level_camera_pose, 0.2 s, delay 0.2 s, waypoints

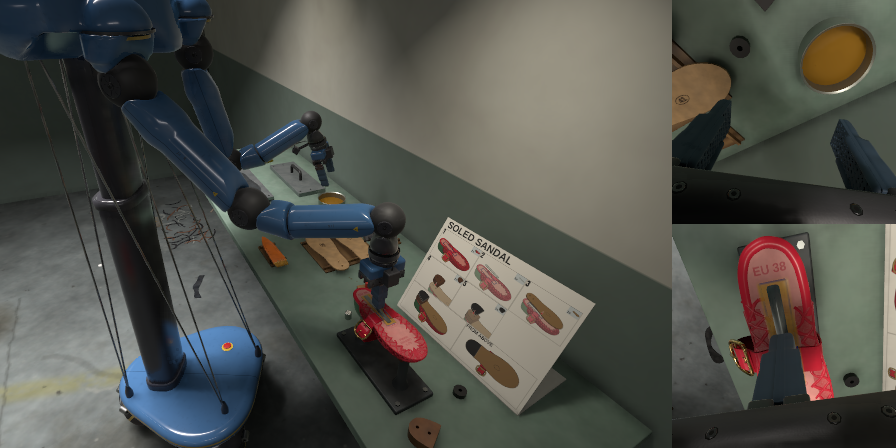R 124 644 741, 0 100 0, 87 0 49, 0. L -9 633 1444, 29 95 9, 19 -14 97, 94. Base. Camera 1641, 2 51 86, 100 -4 0
R531661435500600500587500549000 L498658611529595509519486597094 B500500500

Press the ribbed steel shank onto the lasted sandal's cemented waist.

R531664435500600500587500549000
